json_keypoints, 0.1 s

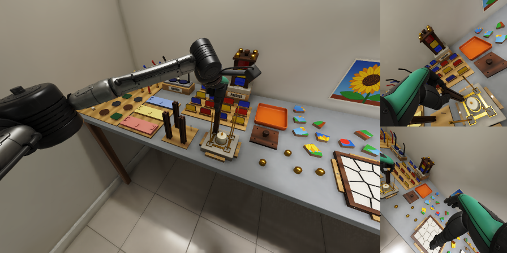R 408 -364 418, 1 0 -100, 100 -1 1, 96, tips 15 -12 123, 21 106 124, 4 106 125, -13 107 122, -28 104 102. L 601 -12 155, 3 -2 -100, -96 26 -3, 4, tips 15 -34 124, 16 -60 125, 6 -45 62, -10 -43 56, -22 -42 51. Base. Head 9 33. Camera 161 13 461, 72 13 -68, 15 -99 -3
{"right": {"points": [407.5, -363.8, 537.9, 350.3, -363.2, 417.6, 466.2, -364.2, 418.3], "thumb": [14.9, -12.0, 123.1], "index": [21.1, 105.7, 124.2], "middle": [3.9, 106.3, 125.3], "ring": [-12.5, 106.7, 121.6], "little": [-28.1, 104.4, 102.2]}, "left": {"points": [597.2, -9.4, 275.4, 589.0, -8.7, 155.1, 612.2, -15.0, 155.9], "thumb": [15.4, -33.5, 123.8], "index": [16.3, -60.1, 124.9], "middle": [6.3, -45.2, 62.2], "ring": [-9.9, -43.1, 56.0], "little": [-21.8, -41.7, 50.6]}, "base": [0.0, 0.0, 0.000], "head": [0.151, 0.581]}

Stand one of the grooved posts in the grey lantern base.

{"right": {"points": [407.4, -363.9, 537.9, 350.2, -363.3, 417.6, 466.2, -364.3, 418.3]}, "left": {"points": [597.4, -9.4, 269.0, 591.2, -9.4, 148.7, 610.5, -14.6, 149.4], "thumb": [17.9, -51.2, 117.7], "index": [18.7, -43.5, 118.6], "middle": [6.3, -45.2, 62.1], "ring": [-10.0, -43.3, 56.0], "little": [-21.5, -41.7, 50.5]}, "base": [0.1, 0.0, 0.000]}
